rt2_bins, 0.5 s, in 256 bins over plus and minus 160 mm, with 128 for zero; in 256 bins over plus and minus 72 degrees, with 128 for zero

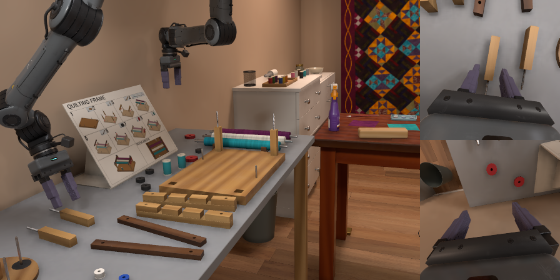R 380 -430 1037, 0 0 -100, 0 100 0, 94. L 232 412 854, -41 5 -91, 14 99 -1, 46. Base. Camera -554 1149 1262, 42 -87 -26, -90 -42 -6

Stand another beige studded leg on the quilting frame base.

0 128 128 128 128 128 128 0 129 129 116 128 128 128 131 128 128 128
